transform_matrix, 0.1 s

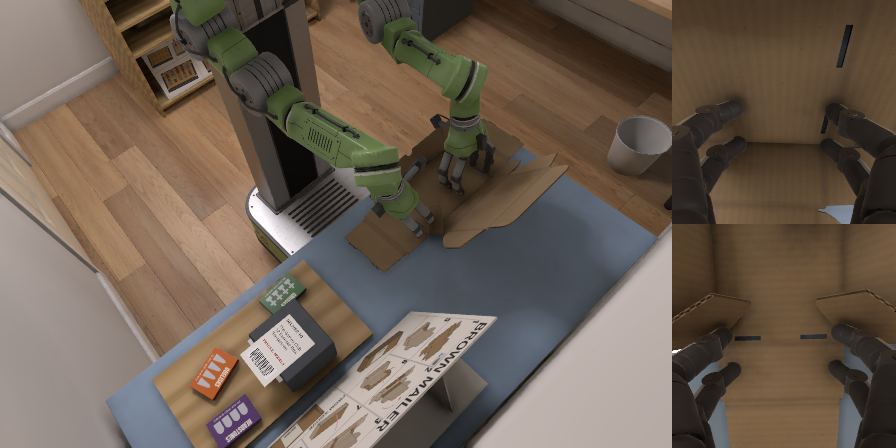R 525 -96 33, 0 32 -95, 100 1 1, 84, tips 18 -51 147, 18 49 147, -18 49 147, -18 -49 147. L 549 81 21, 22 -2 -97, -1 100 -2, 69, tips 18 43 147, 18 -43 146, -18 -43 147, -18 43 147. Base. Camera 903 -531 939, -44 29 -85, 67 74 -9
right matrix: -0.011 1.000 0.002 0.525 0.947 0.010 0.321 -0.096 0.321 0.005 -0.947 0.033; gripper: 0.084; thumb: 0.018 -0.051 0.147; index: 0.018 0.049 0.147; middle: -0.018 0.049 0.147; ring: -0.018 -0.049 0.147
left matrix: -0.975 -0.006 0.222 0.549 -0.010 1.000 -0.018 0.081 -0.221 -0.020 -0.975 0.021; gripper: 0.069; thumb: 0.018 0.043 0.147; index: 0.018 -0.043 0.146; middle: -0.018 -0.043 0.147; ring: -0.018 0.043 0.147
base: 0.000 0.000 0.000

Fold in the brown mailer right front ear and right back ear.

right matrix: -0.012 1.000 0.003 0.527 0.971 0.011 0.238 -0.073 0.238 0.005 -0.971 0.032; gripper: 0.091; thumb: 0.018 -0.054 0.147; index: 0.018 0.054 0.147; middle: -0.018 0.053 0.147; ring: -0.018 -0.053 0.147
left matrix: -0.975 -0.002 0.222 0.547 -0.002 1.000 0.003 0.081 -0.222 0.002 -0.975 0.007; gripper: 0.084; thumb: 0.018 0.045 0.147; index: 0.018 -0.056 0.148
